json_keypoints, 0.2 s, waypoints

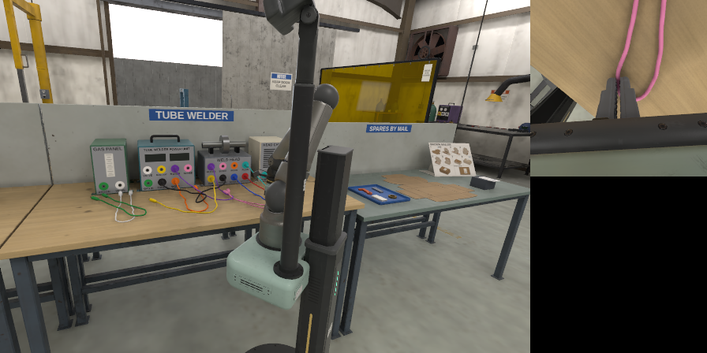R 223 -262 19, 9 3 -100, 26 -97 0, 4. Base. Camera -348 832 530, 46 -84 -28, -87 -49 5
{"arm": {"points": [212.7, -265.4, 138.3, 220.3, -250.9, 18.9, 226.4, -273.9, 18.8]}, "base": [0.0, 0.0, 0.000]}

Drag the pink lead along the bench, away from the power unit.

{"arm": {"points": [187.9, -292.1, 138.4, 194.6, -279.7, 18.8, 200.4, -298.9, 18.9]}, "base": [0.2, -0.1, 0.000]}
